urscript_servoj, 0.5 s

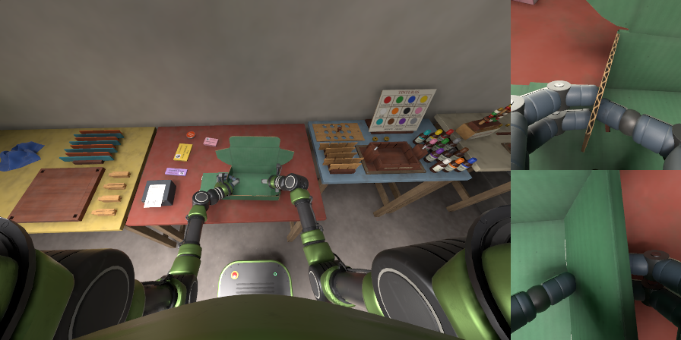R joints -8 -3 93 37 -60 78, 559 -117 25, 51 -7 -85, -5 -100 5, 27, tips 0 -23 126, 12 21 131, -12 20 131. L joints 0 -6 83 76 -50 20, 587 125 36, 87 -12 -48, -11 -99 5, 0, tips 0 7 128, 12 -5 130, -12 -9 131. Torso joints 670. Base. Camera 100 -1 881, 52 -1 -85, -2 -100 0
servoj([-0.1345, -0.0457, 1.6209, 0.6532, -1.0506, 1.3593]) # right
rq_move(201) # right
set_thumb([0.000, -0.023, 0.126]) # right
set_index([0.012, 0.021, 0.131]) # right
set_middle([-0.012, 0.020, 0.131]) # right
servoj([0.0079, -0.1120, 1.4491, 1.3238, -0.8650, 0.3532]) # left
rq_move(255) # left
set_thumb([0.000, 0.007, 0.128]) # left
set_index([0.012, -0.005, 0.130]) # left
set_middle([-0.012, -0.009, 0.131]) # left
set_torso([0.670])
set_base([0.000, 0.000, 0.0000])

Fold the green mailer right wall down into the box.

servoj([-0.1538, -0.0543, 1.6371, 0.6154, -1.0297, 1.4138]) # right
rq_move(226) # right
set_thumb([0.000, -0.024, 0.126]) # right
set_middle([-0.012, 0.021, 0.131]) # right
servoj([-0.0047, -0.1059, 1.4415, 1.3267, -0.8579, 0.3668]) # left
rq_move(254) # left
set_thumb([0.000, -0.009, 0.117]) # left
set_index([0.012, 0.009, 0.118]) # left
set_middle([-0.012, 0.007, 0.122]) # left
set_base([0.000, 0.000, 0.0001])
